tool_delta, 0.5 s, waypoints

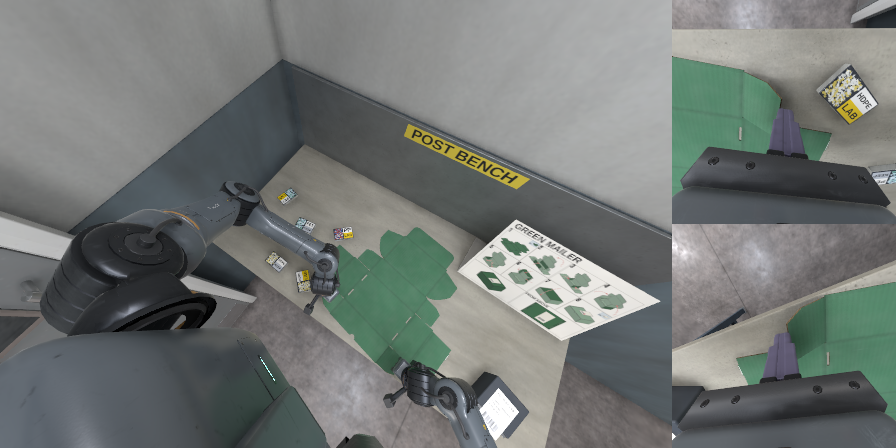R 220 889 -152, 1 100 -2, -71 2 71, 0. L -40 888 110, -2 100 2, -71 -2 71, 0. Base. Camera 942, 0 92 40, 100 0 0

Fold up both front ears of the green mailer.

R500482526469499500505 L500520526531501500500 B500500500
